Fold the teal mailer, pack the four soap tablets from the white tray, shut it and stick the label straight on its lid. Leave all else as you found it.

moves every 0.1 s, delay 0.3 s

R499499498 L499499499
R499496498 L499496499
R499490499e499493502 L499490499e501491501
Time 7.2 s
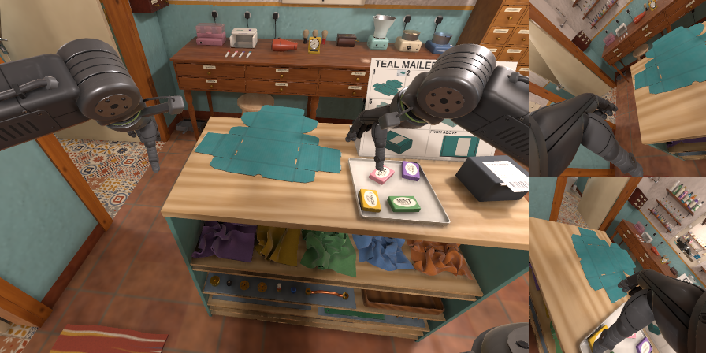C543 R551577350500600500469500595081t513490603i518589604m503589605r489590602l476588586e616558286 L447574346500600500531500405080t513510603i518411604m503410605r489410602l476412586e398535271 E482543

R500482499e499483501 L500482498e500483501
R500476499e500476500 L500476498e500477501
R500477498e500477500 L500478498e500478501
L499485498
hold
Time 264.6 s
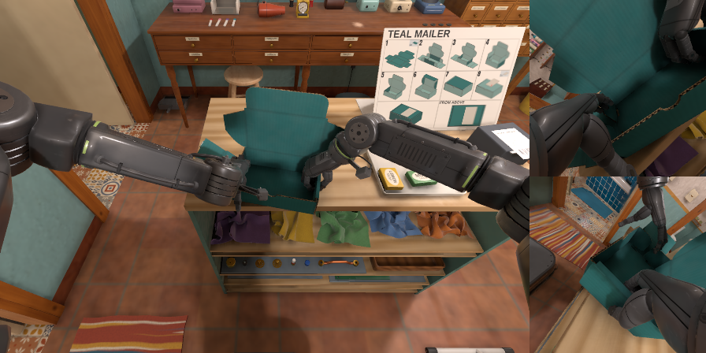C550 R535630348515599497402515514003t514534602i517550604m504550603r490549601l477549591e598572293 L486625346502599512489512401080t513524596i518398596m504397597r490397594l476401577e418546306 E500550

Rt500499500i500499500m500499500r500499500
Ri500501500m500501500r500501500l500501500 Lr500499501
Rt500499500i500502500m500502500r500502500l500502500
Rt500499499i500502500m500503500r500503500l500503500
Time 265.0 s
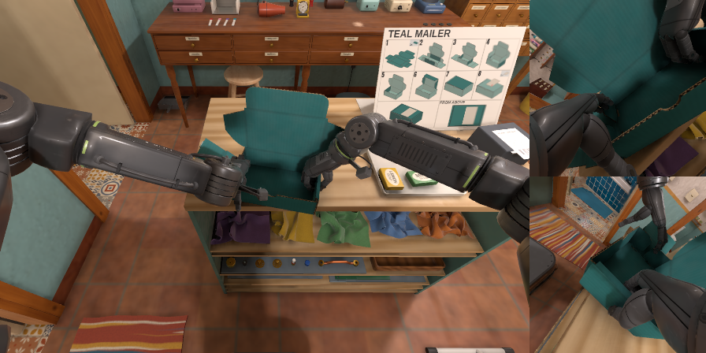C550 R535630348515599497402515514004t514534602i516551604m504550603r490549601l477549591e598572292 L486625346502599512489512401080t513524596i518398596m504397597r490397594l476401577e418546305 E500550

Rt500498499i500502500m500503500r500503500l500504500 L500501499r500502501
Rt500487501i500510501m500509501r500509501l500510501
Rt499487502i501513501l500510501 Lr500503501
Ri501508501r500506501l500508500
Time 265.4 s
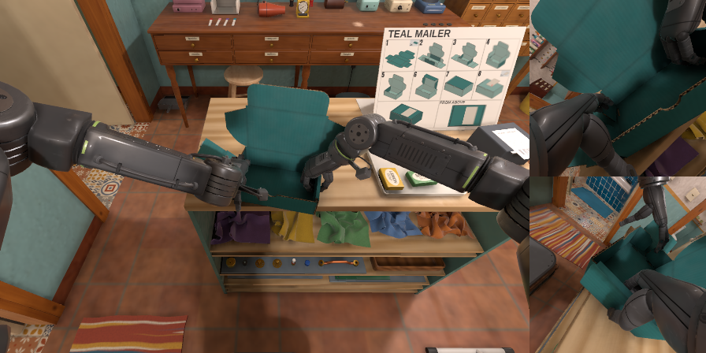C550 R535630348515599496402515514010t514531602i516554604m504553604r490552601l477552591e598572292 L486625346502599512489513401080t513524596i518398596m504397597r489395594l476401577e418546305 E500550

Rt499496501i501501500m500501501r499503500 Lr500503501
Ri500497500
Ri500497500 Lr501503501
hold
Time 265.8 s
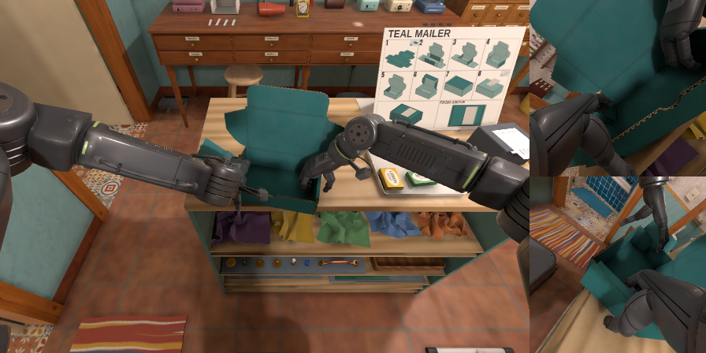C550 R535630348515599496402515514031t513519604i517565605m504561605r490560602l477562592e598572292 L486625346501599512489513401080t513524596i518398596m504397597r489396594l476401577e418546305 E500550

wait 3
R500500499
hold
hold
R499490498502504503500
R498480497503508507500e513493492
R498470496503508510500e517490489
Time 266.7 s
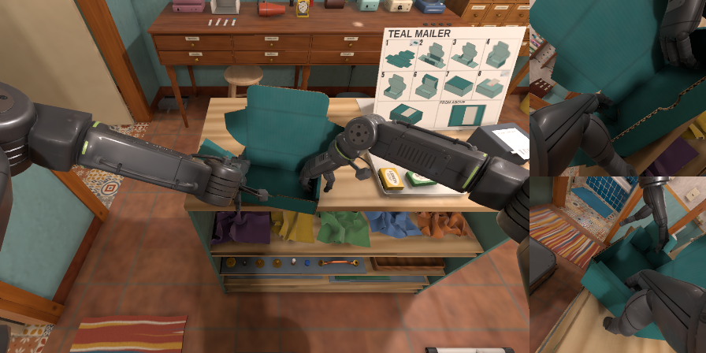C550 R535630348515599496402515514031t513518604i517561605m504561605r489561602l477563592e598572292 L486625346501599512489512401080t513524596i518398596m504397597r490397594l476401577e418546305 E500550

R499466495503506510500 Lr500501502
R500462494502503509500m500501500
R500462494502501508500
R500471495 Lr500501501
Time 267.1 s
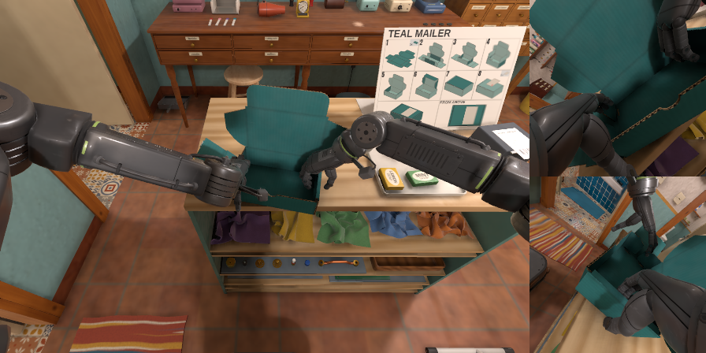C550 R534625347508600498402509520031t513518604i517561605m504561605r489561602l477563592e601570290 L486625346501599512489512401080t513524596i518398596m504397597r490397594l476401577e418546305 E500550

hold
Lr500501500
R499497499
hold
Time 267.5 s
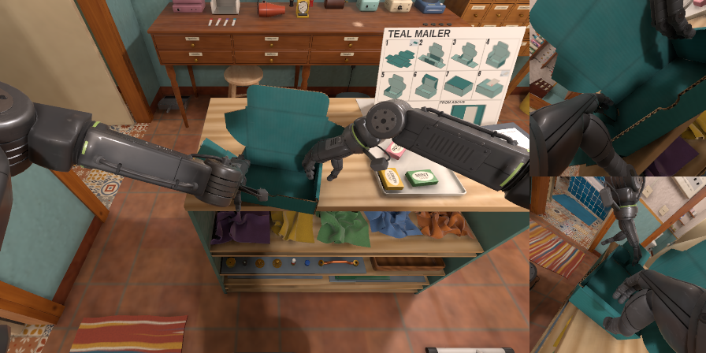C550 R534614346501600501402500522031t513518604i517561605m504562605r489561602l477563592e606567288 L486625346501599513489513401080t513524596i518398596m504397597r490397595l476401577e418546305 E500550

hold
R507499493500502500500
R513499488500504500500
R514504488500505500500 Lr499502500
R509510491
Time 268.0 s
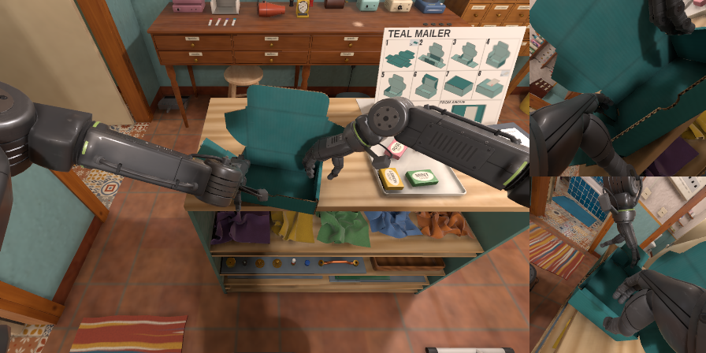C550 R534613346500600500402500522031t513518604i517561605m504562605r489561602l477563592e606567287 L486625346501599512489513401080t513524596i518398596m504397597r490397594l476401577e418546305 E500550

R504515496
R501517498
R500514499 Lr501500500
Rm499501501
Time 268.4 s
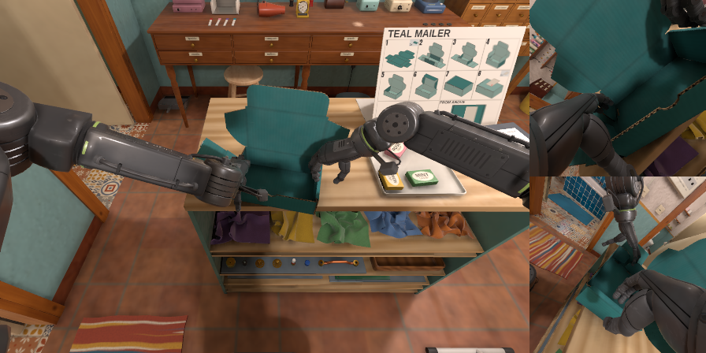C550 R537614343500600501403500526031t513518604i517561605m504562605r489561602l477563592e609567283 L486625346501599512489512401080t513524596i518398596m504397597r489397594l476401577e418546305 E500550

Rm499502503 Lr500499500
Rm500503504 Lr500499500
Rm500504505
Lr500499500
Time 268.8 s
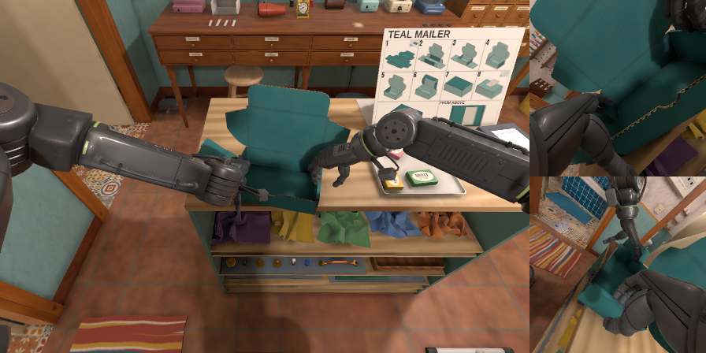C550 R538617343499600501404499527030t513518604i517561605m504559602r489561602l477563592e610568283 L486625346502599512489512401080t513524596i518398596m504397597r489398594l476401577e419546306 E500550

R502507499m500505506
R502500499m500506506
R503491498m499508506
R507481497m499508506
R510472497m499508504
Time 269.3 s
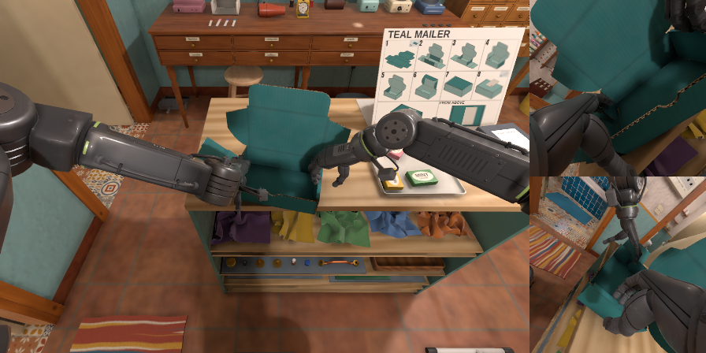C550 R538617344499600502404498526029t513518604i517561605m504558602r489561602l477563592e610568284 L486625346502599512489512401080t513524596i518398596m504397597r490397594l476401577e419546306 E500550

R508474497m500502500
Rm501497497 Lr500501501
R502491498m501495497 Lr500501500
hold
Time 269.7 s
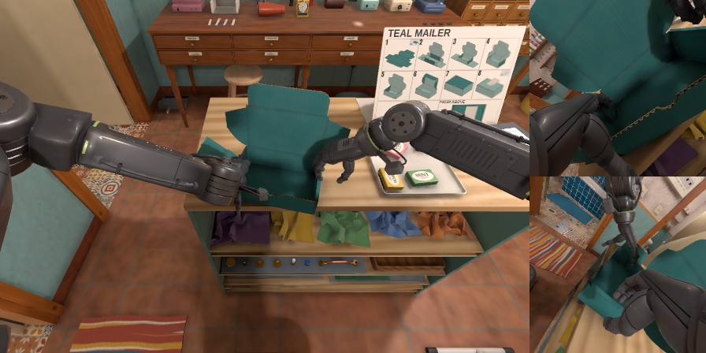C550 R539613342500600501404499527033t513518604i517561605m503566609r489561602l477563592e610566282 L486625346501599512489512401080t513524596i518398596m504397597r489396594l476401577e418546305 E500550

hold
hold
R492502501500495499500t500497500i500503500m500503500r500503500l500503500e492498510 L499485497
R485504504499491498500t500494500i500505500m500505500r500506500l500505500 L499469495
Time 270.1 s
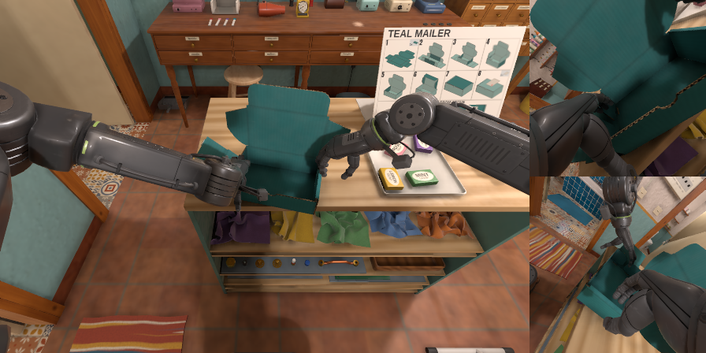C550 R540608342500600500404500526031t513518604i517561605m504561606r489561602l477563592e611565282 L486625346502599512489512401080t513524596i518398596m504397597r489397594l476401577e418546305 E500550

R479506507499487497500t500495500 L498453494
R477507507499486497500 L497446494500501500500e489465489
R482508505500489498500l500501500 L493454496500507500500e484469486
R489507502 L490468499500514500500
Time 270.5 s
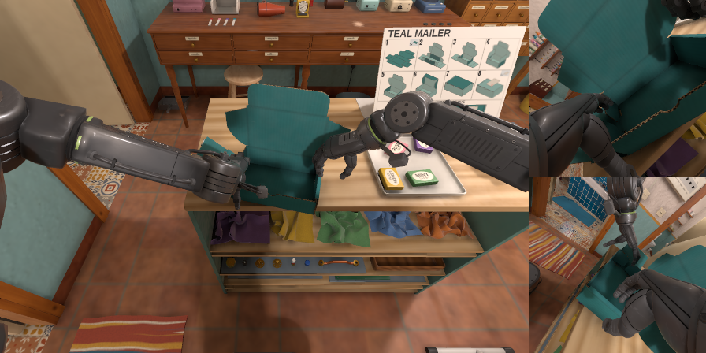C550 R538609343501600500402501521038t513514604i517565605m504565606r489565602l477567592e610564283 L486620345501599512489512401080t513524596i518398596m504397597r489397594l476401577e417544305 E500550

R495507500 L486481502501519500500
R498507499 L484488504501522500500
R499507499 L483491505501523500500
R500507499 L483492505500523500500
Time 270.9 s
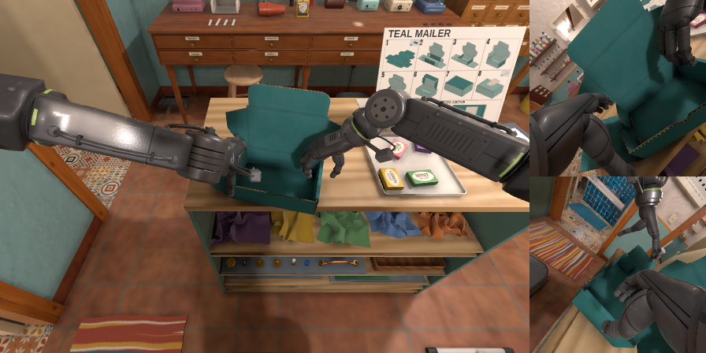C550 R534612345503600499401503511041t513512604i517566605m504566606r489567602l477568592e604565289 L484607344502599512481512403080t513524596i518398596m504397597r489397594l476401577e413535301 E500550

R500507499 L483492505500523499500e476499482
R500507499 L483492505500523499500e476502482
R500507499 L483491505500524499500e480502484
R499507499 L483491506501524499500e484499486
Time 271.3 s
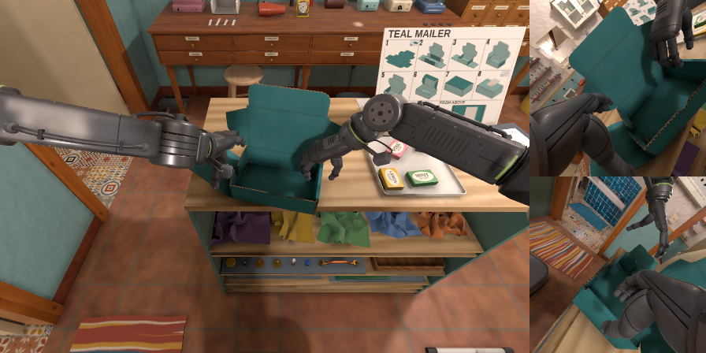C550 R533614345503600500401503510041t513512604i517566605m504566606r489567602l477568592e604567289 L480605346505599512458512410080t513524596i518398596m504397597r489397594l476401577e404532295 E500550

R500508499 L483491506501524499500e488497488
R500509499 L484491506501522499500e492496491
R500515499 L489492505502516499500e494500494
R500520499 Le497500497
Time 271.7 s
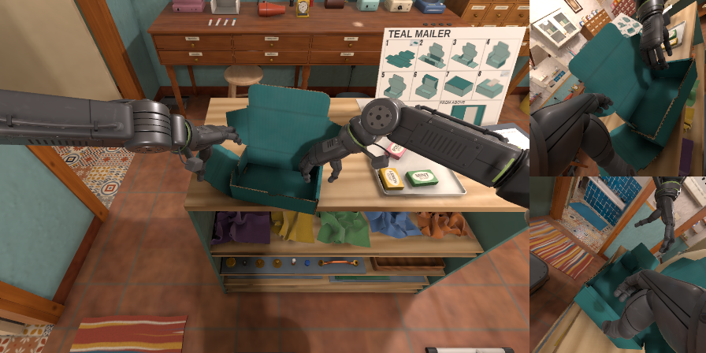C550 R533616345503600500401503510041t513512604i517566605m504566606r489567602l477568592e604568289 L475603347508599510440512421080t513524596i518398596m504397597r489397594l476401577e398532290 E500550

R500518499
hold
hold
L500500498
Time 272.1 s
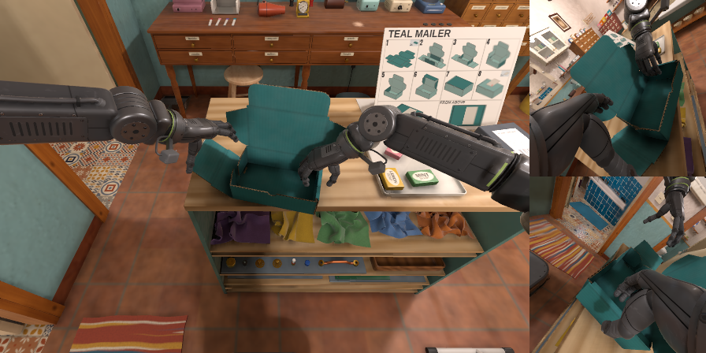C550 R533620345503600500401503510041t513512604i517566605m504566606r489567602l477568592e603569289 L471600349511599509426514434080t513524596i518398596m504397597r489397594l476401577e395532287 E500550

hold
hold
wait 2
L501499498
hold
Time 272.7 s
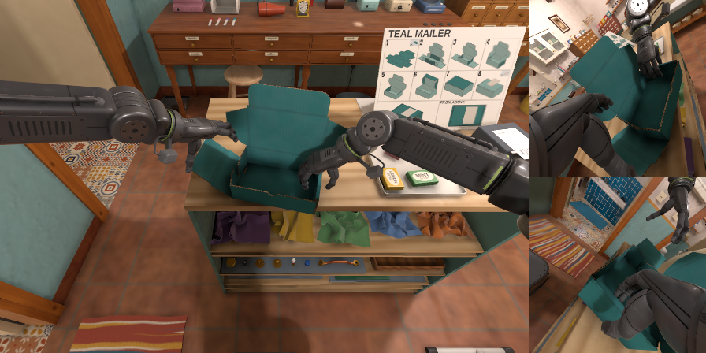C550 R533623345503600500401503510041t513512604i517566605m504566606r489567602l477568592e603570289 L471600349511599509425514435080t513524596i518398596m504397597r489397594l476401577e395532287 E500550

hold
L501499498
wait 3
Rt500505500i500495500m500494500r500495500l500495500
hold
Rt500505500i500495500m500494499r500495500l500495500
Rt500504500i500495500m500494499r500496500l500495500
Rt500504500i500495500m500495500r500496500l500495500
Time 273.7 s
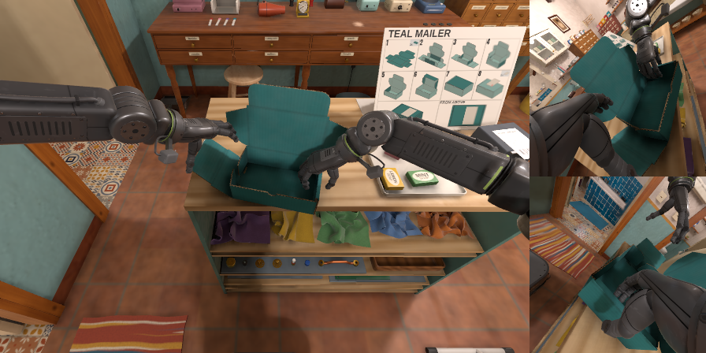C550 R533623345503600500401503510036t513515604i517564605m504563606r489565602l477566592e603570289 L471600349511599509425514435080t513524596i518398596m504397597r489397594l476401577e395532287 E500550

Rt500504500i500495500m500496500r500496500l500495500
Rt500504500i500495500m500496500r500496500l500495500
Rt500504500i500495500m500495500r500496500l500495500
Rt500504500i500495500r500496500l500495500
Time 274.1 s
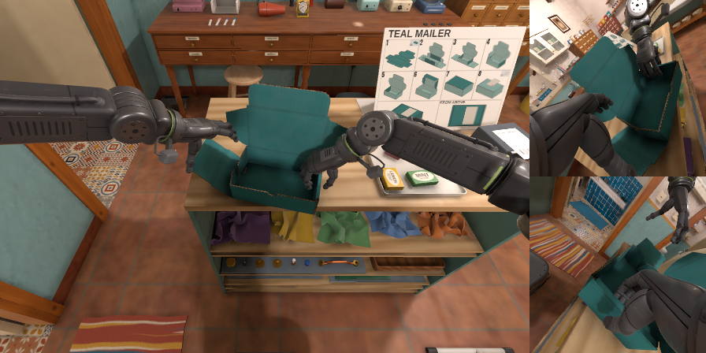C550 R533623345503600500401503510024t513520604i517557605m504556605r489559602l477559592e603570289 L471600349511599509425514435080t513524596i518398596m504397597r489397594l476401577e395532287 E500550

Rt500504500i500495500m500495500r500496500l500495500
Rt500504500i500495500m500495500r500496500l500495500
Rt500505500i500495500m500495500r500496500l500495500
Rt500505500i500495500m500495500r500496500l500495500
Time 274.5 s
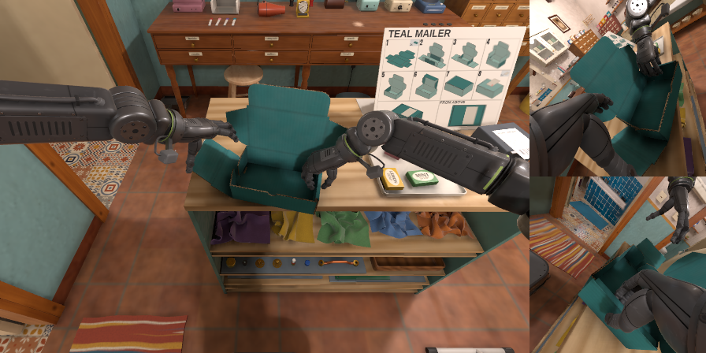C550 R533623345503600500401503510014t513524604i517551605m504551605r489554602l477553592e603570289 L471600349511599509425514435080t513524596i518398596m504397597r489397594l476401577e395532287 E500550

Rt499500500i500499500m500495500r500496500l500495500
Rt501518494i499490496m500496498r500492500l500495500
Rt504535482i499481491m500492495r500493500
Rt507544469i499475486m501489492
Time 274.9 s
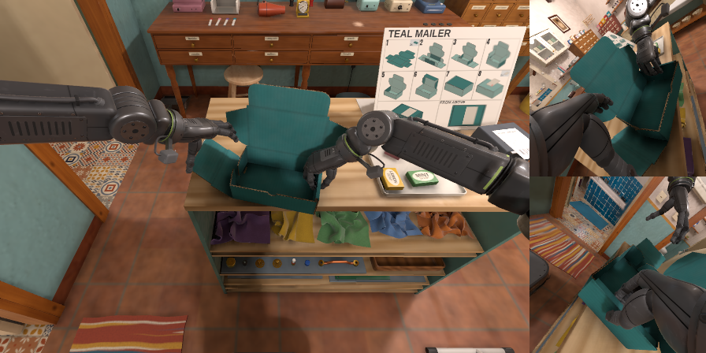C550 R533623345503600500401503510007t513527605i518548606m504546606r489550602l476547592e603570289 L471600349511599509425514435080t513524596i518398596m504397597r489397594l476401577e395532287 E500550

Rt507542470i499475485m501488492r502493497
Rt507542471i499473485m500486492r502492496l501498500
Rt505541471i498473484m498485492
Rr501494497
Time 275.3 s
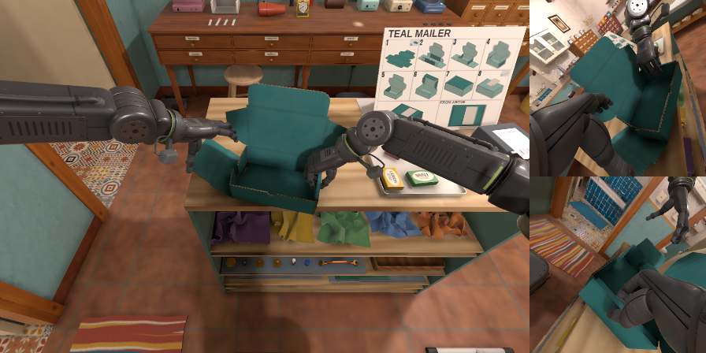C550 R533623345503600500401503510003t514531604i517547606m506546605r489544603l476543592e603570289 L471600349511599509425514435080t513524596i518398596m504397597r489397594l476401577e395532287 E500550

R500500500500498500500
R500500503500493500500
R499499505500489500500
R499499507500486499500
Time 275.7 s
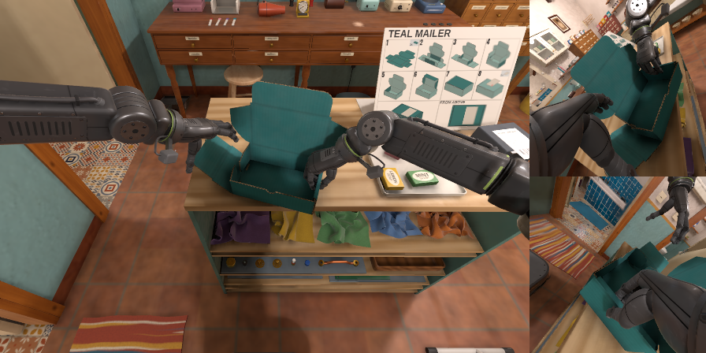C550 R533623345503600500401503510003t515530604i518547606m503545605r490542602l477541592e603570289 L471600349511599509425514435080t513524596i518398596m504397597r489397594l476401577e395532287 E500550

R498499508500485499500
R498499508501485499500
R497499508501484500500
R497499508501484500500e481498514
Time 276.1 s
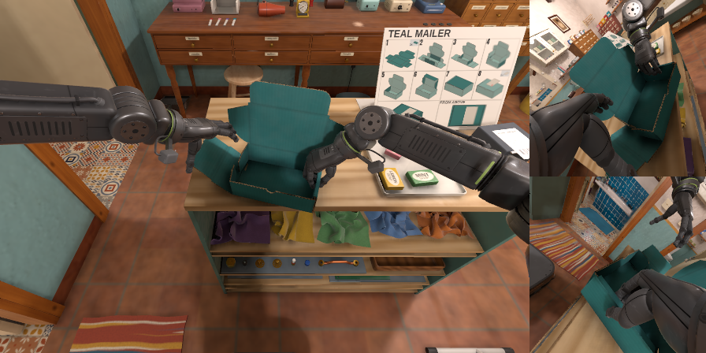C550 R533623347503600499400503499002t515531604i518547606m503544605r490541601l477541592e601571291 L471600349511599509425514435080t513524596i518398596m504397597r489397594l476401577e395532287 E500550

R498500506500487500500t503542471i498472484m501488493r500497499e483495513
R498503504500491500500e488493510
R499503502
R500503500
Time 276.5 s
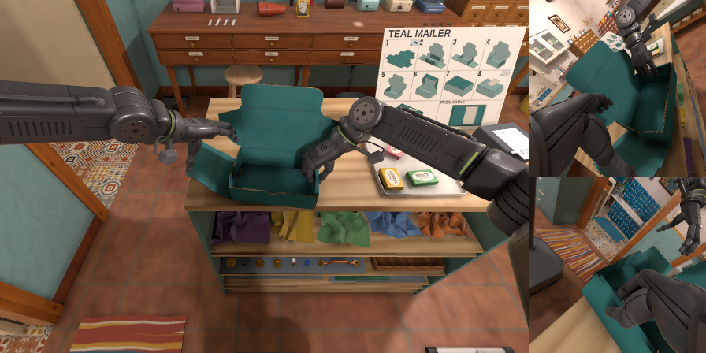C550 R533623349503600500401503485002t516531604i518547606m503544605r490541601l477541592e596571294 L471600349511599509425514435080t513524596i518398596m504397597r489397594l476401577e395532287 E500550

hold
hold
hold
R500502499t502541471i498471483 L491500499500505500500t500495503i500506504m500506504r500504504l500505504e491511495
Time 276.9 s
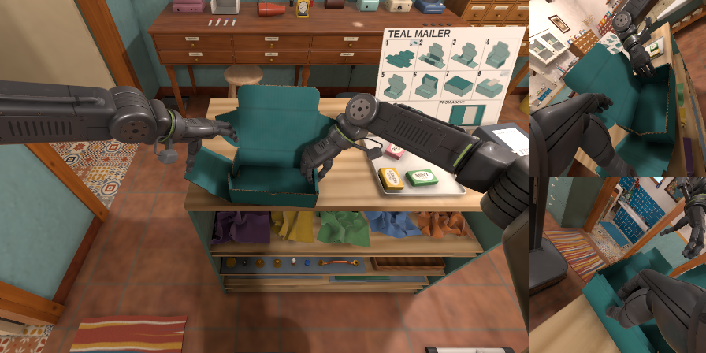C550 R532623351503600501403503477002t516531604i517547606m504544605r490540601l477541592e593569297 L471600349511599510425514435080t513524596i518398596m504397597r489397594l476401577e395532287 E500550

R500501498500499499500 L482500499501510499500t500489506i500511507m500511507r500510507l500510508e482524489
R500501497500498499500 L473500498501515498500t500489506i500512507m500512507r500512507l500510508e476531483
R500500496 L469501498502517497500t500492504i500513505m500512504r500513505l500510506
R500500495500497500500 L469501497502518496500t500495503i500512503m500512502r500512502l500510505
R500500494500497500500t501541471 L471502497503518495500t500492503m500510501r500510501l500506503
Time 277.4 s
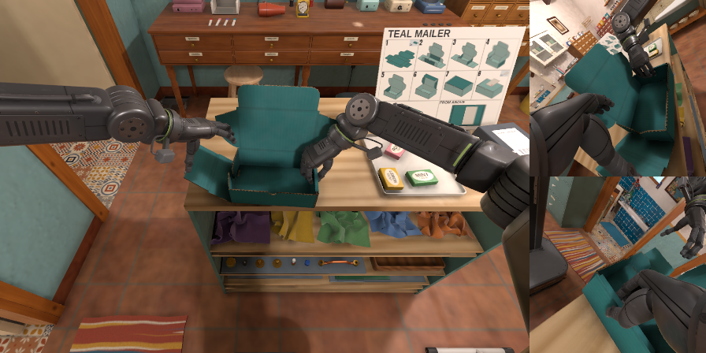C550 R532623351503600501403503477002t516531604i517547606m504544605r490540601l477541592e593569297 L470600349511599509423514438080t513519599i518403600m504402601r489401597l477408583e393534286 E500550

R501500493500496500500 L473502497503518494500t500488502i500509500m500512500r500512500
R501500493500496500500 L473503497503518494500t500488501i500512500m500512500r500512500l500504502
R501500493500496500500 L473503498503518494500t500489500i500512500m500512500r500512500l501510502
R500501494500496500500e499496501 L475504498503517494500t500491499i500513500m500512500r500512500l501511502
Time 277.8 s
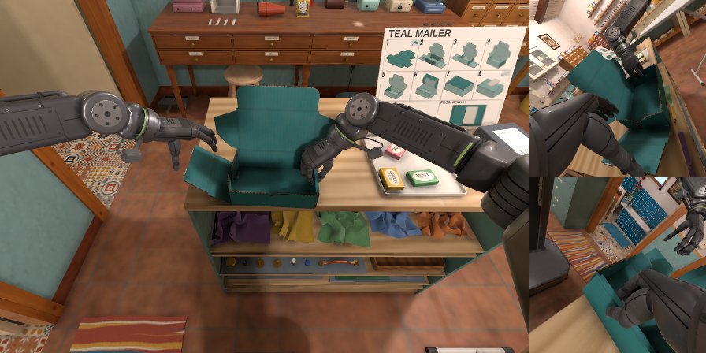C550 R532623349503600501403503474002t516531604i517547606m504544605r490540601l477541592e593569297 L461601349516598508414518453079t512510603i518418605m504418605r490417602l476420589e387544280 E500550

R500502495e499494502 L482502498502513495500t500490500i500511500m500511500r500511500l500511500
R500504497t500541472e498493503 Lt500489500i500505500m500505500r500505500l500504500
L496500499t500497500m499500500r500503500l500504500
Lt501489498i500507499m500504499l500504500
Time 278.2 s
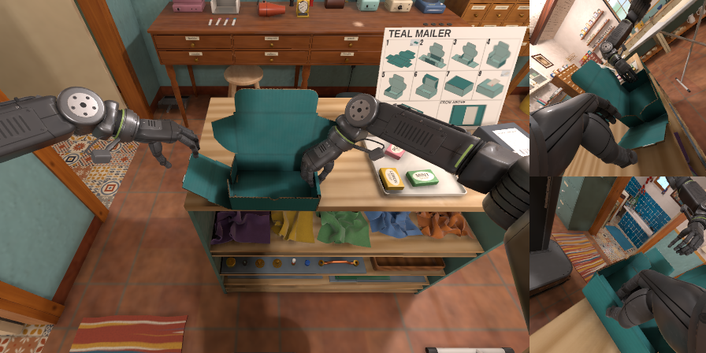C550 R532623348503600501404503470002t515531604i517547606m504544605r490540601l477541592e594569297 L453602348524597508408525470049t513495605i518433605m504433605r490433602l477429592e384551277 E500550

Lt500499500i500502500m500502500l500501500
Lt500496500l500502500
Lt501484497i500507499m500504499
Lt500499500i500499500m500499500
